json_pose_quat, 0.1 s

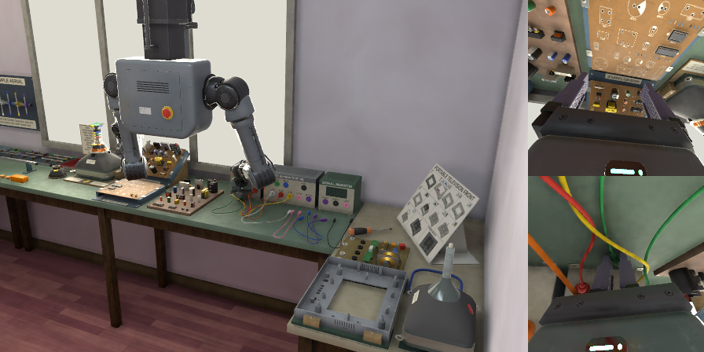R 487 -69 18, 47 23 -85, -44 90 0, 16. L 337 439 184, 39 -1 -92, 2 100 0, 94. Base. Camera -1500 -1006 887, 87 36 -33, 38 -92 0
{"right": {"position": [0.487, -0.069, 0.018], "rotation": [0.263, -0.218, 0.938, 0.062], "gripper": 0.016}, "left": {"position": [0.337, 0.439, 0.184], "rotation": [0.198, 0.009, 0.980, -0.003], "gripper": 0.094}, "base": [0.000, 0.000, 0.000]}

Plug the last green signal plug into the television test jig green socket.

{"right": {"rotation": [0.263, -0.217, 0.938, 0.062], "gripper": 0.000}}
